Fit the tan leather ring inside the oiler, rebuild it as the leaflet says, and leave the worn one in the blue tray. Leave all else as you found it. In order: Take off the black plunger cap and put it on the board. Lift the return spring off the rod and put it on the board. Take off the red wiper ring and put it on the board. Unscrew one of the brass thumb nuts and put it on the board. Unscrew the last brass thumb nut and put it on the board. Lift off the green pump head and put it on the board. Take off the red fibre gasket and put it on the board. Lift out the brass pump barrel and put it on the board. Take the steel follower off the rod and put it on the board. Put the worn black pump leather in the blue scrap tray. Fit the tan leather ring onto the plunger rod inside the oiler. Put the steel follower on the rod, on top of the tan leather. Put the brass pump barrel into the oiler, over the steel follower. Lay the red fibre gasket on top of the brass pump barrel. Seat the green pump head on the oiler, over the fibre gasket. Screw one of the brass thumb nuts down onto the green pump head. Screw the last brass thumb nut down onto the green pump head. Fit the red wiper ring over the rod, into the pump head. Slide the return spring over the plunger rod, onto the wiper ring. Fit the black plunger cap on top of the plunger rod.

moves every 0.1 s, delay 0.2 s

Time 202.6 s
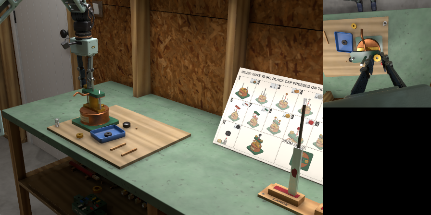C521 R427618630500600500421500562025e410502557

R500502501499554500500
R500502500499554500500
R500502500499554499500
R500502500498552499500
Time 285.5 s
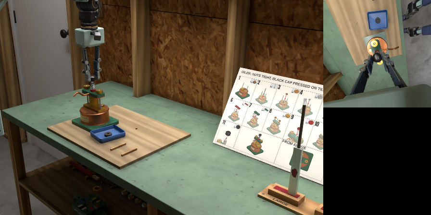C521 R435607623500600501430500429030e404495552

R500490499
R500487500
R500488500
hold
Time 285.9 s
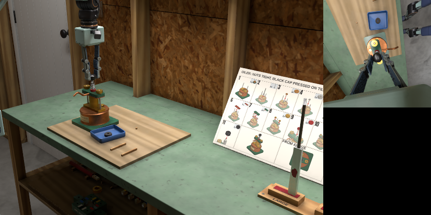C521 R435605623500600500431500428030e403494552

R500497500
hold
hold
R500502500
R500507500
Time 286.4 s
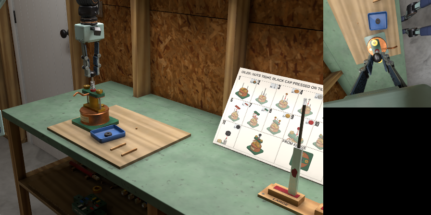C521 R435603623500600500431500428030e403493551

R500511499
R500511499
R500507500
R500502500
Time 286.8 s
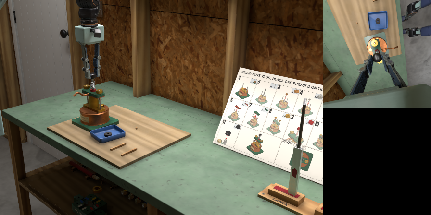C521 R435605623500600500431500428030e403494552

hold
hold
R500501500500500500513
hold
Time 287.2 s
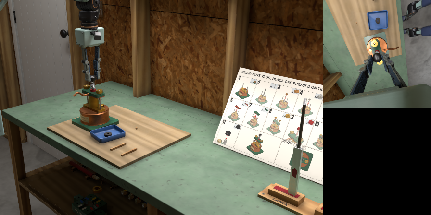C521 R435607623500600500431500428030e404495552

hold
hold
hold
hold
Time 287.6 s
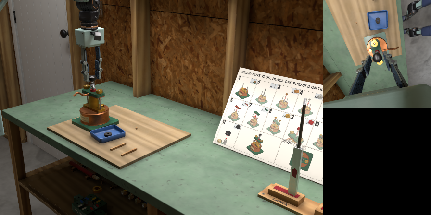C521 R435607623500600500431500428043e404495552

R500491499500500500540
R500480499500500500540
R500469496500500500540
R499462493500500500540
R497459486500500500540
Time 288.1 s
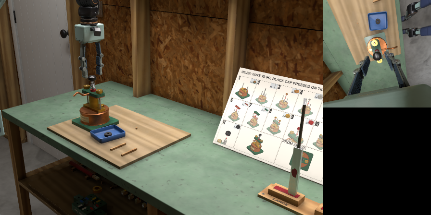C521 R435602623500600500431500428062e403493551

R496463480499500500540
R495470473499500500540
R495477469500500500527
R495486472
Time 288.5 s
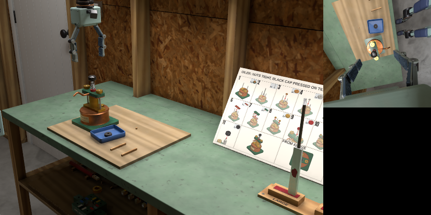C521 R433585616500600500430501428118e397486543

R496493481
R498499492
R500500498
hold
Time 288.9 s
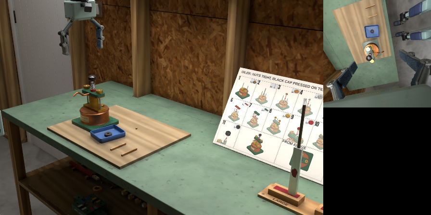C521 R431580605501600501430501428138e390480534

hold
hold
hold
hold
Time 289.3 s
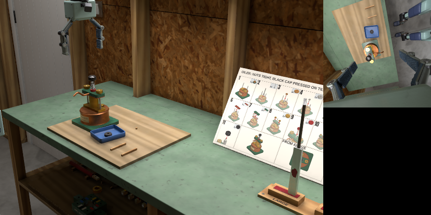C521 R431580605500600500430501428138e389480534

hold
hold
hold
hold
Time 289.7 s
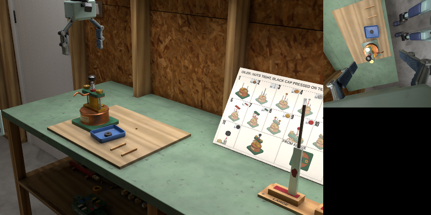C521 R431580605500600500430500428138e389480534

hold
hold
hold
hold
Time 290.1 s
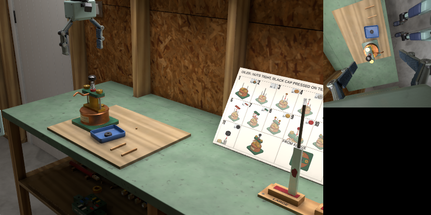C521 R431580605500600500430500428138e389480534

done
